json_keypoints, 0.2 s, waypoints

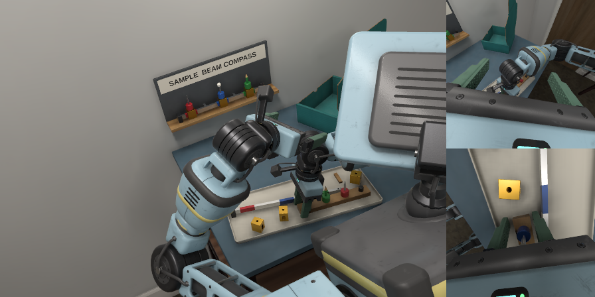R 524 21 22, 3 19 -98, 99 -17 0, 42. L 444 58 371, 44 -79 -43, -89 -44 -11, 110. Base. Camera -177 389 898, 76 -20 -62, -38 -91 -17
{"right": {"points": [519.9, -1.6, 140.0, 493.4, 26.4, 22.2, 554.5, 15.8, 22.2]}, "left": {"points": [391.3, 153.0, 422.5, 386.4, 29.8, 363.8, 502.2, 87.1, 377.9]}, "base": [0.0, 0.0, 0.000]}

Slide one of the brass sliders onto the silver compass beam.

{"right": {"points": [519.4, -1.9, 199.9, 493.4, 26.6, 82.1, 554.5, 15.6, 82.3]}, "left": {"points": [391.3, 152.9, 422.0, 386.4, 29.8, 363.4, 502.2, 87.1, 377.5]}, "base": [0.2, -0.1, 0.000]}
